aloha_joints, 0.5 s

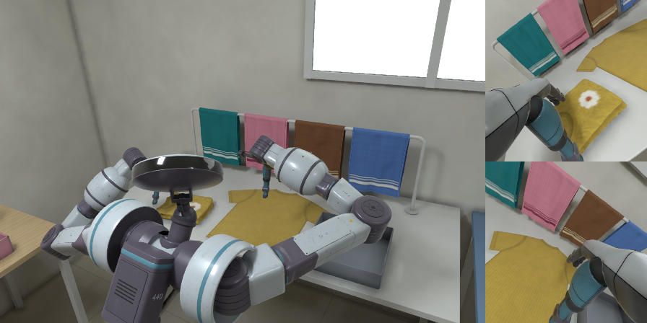R joints 128 33 -74 115 62 -98 77, 710 1 1021, 0 0 -100, 100 0 0, 119, tips 21 -14 152, 30 130 154, 6 130 155. L joints 28 62 35 132 67 -93 23, 542 480 932, 0 0 -100, -100 0 0, 119, tips 21 13 152, 30 -130 154, 6 -130 154. Torso joints 291. Base. Camera -477 -668 1816, 74 51 -44, 55 -83 -4
[0.493, 1.085, 0.606, 2.299, 1.169, -1.631, 0.403, 1.00, 0.021, 0.013, 0.152, 0.030, -0.130, 0.154, 0.006, -0.130, 0.154, 2.238, 0.570, -1.296, 2.013, 1.090, -1.713, 1.337, 1.00, 0.021, -0.014, 0.152, 0.030, 0.130, 0.154, 0.006, 0.130, 0.155, 0.291, 0.000, 0.000, 0.000]

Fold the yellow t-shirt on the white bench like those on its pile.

[0.497, 1.092, 0.594, 2.296, 1.167, -1.628, 0.407, 1.00, 0.021, 0.013, 0.152, 0.030, -0.130, 0.154, 0.006, -0.130, 0.154, 2.236, 0.571, -1.297, 2.009, 1.088, -1.708, 1.334, 1.00, 0.021, -0.014, 0.152, 0.030, 0.130, 0.154, 0.006, 0.130, 0.155, 0.291, -0.029, -0.011, 0.127]
